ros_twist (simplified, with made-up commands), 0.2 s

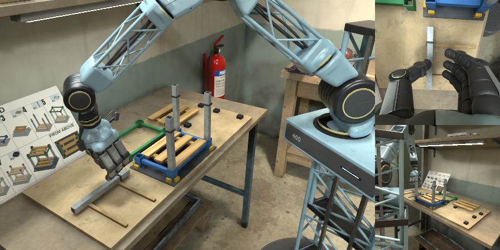R 728 -277 131, -17 -11 -98, -52 85 0, 28, tips 0 -27 176, 30 24 178, 0 24 178, -30 24 178. Base. Camera 831 584 718, -36 -81 -47, -91 41 -2

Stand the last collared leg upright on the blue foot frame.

twist: {linear: {x: 0.096, y: -0.026, z: -0.025}, angular: {x: 0.34, y: -0.52, z: 0.04}}
gripper: {position: 0.028}
thumb: {thumb_x: 0.000, thumb_y: 0.000, thumb_z: 0.000}
index: {index_x: 0.000, index_y: 0.000, index_z: 0.000}
middle: {middle_x: 0.000, middle_y: 0.000, middle_z: 0.000}
ring: {ring_x: 0.000, ring_y: 0.000, ring_z: 0.000}
cmd_vel: {linear: {x: 0.000, y: 0.000}, angular: {z: 0.00}}
